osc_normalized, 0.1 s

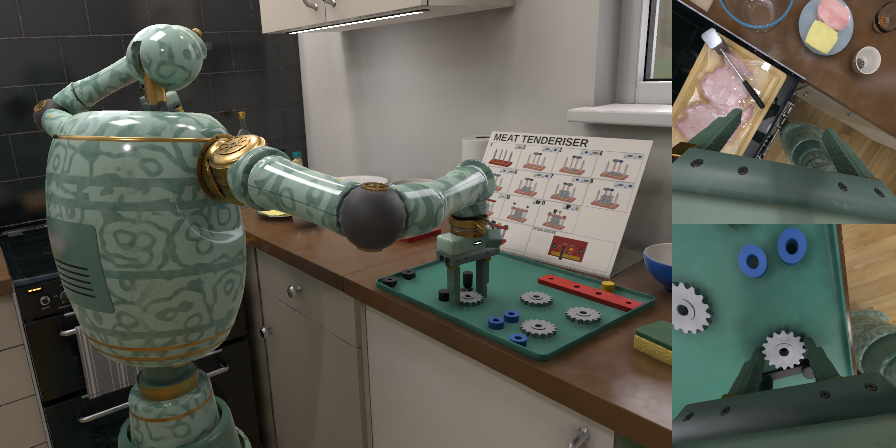R 305 -552 19, -1 0 -100, -92 38 1, 54. L 336 330 284, 29 0 -96, 0 -100 0, 110. Base. Camera -594 -989 446, 74 61 -27, 62 -78 -6

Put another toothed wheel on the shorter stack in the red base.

[0.001, 0.000, 0.049, 0.000, 0.000, 0.000, 0.09, 0.000, 0.000, 0.000, 0.000, 0.000, 0.000, -1.00, 0.000, 0.000, 0.000]
